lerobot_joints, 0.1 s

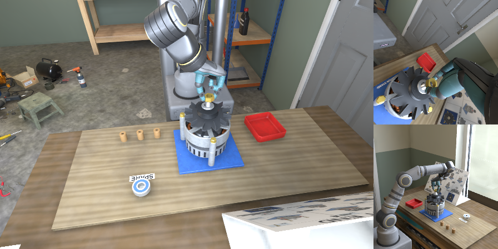R joints 1 24 -19 66 41 108 -112, 459 -4 207, 0 0 -100, -17 99 0, 11, tips 13 21 104, 13 53 106, 6 37 53. Torso joints 404. Base. Camera 913 -127 527, -74 10 -67, 14 99 -1
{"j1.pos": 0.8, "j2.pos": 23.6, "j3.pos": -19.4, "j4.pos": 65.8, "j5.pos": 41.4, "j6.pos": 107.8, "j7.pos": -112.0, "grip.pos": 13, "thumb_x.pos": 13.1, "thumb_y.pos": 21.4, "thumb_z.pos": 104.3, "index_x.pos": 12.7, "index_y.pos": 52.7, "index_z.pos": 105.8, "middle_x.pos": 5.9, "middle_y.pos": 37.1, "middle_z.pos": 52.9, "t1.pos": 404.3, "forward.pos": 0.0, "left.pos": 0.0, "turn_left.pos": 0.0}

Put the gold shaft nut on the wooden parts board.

{"j1.pos": -2.1, "j2.pos": 21.2, "j3.pos": -20.4, "j4.pos": 67.3, "j5.pos": 43.7, "j6.pos": 99.1, "j7.pos": -97.8, "grip.pos": 0, "thumb_x.pos": 13.5, "thumb_y.pos": 35.7, "thumb_z.pos": 100.5, "index_x.pos": 14.7, "index_y.pos": 39.1, "index_z.pos": 100.4, "middle_x.pos": 5.8, "middle_y.pos": 37.1, "middle_z.pos": 52.8, "t1.pos": 404.3, "forward.pos": -0.1, "left.pos": -0.1, "turn_left.pos": 0.0}
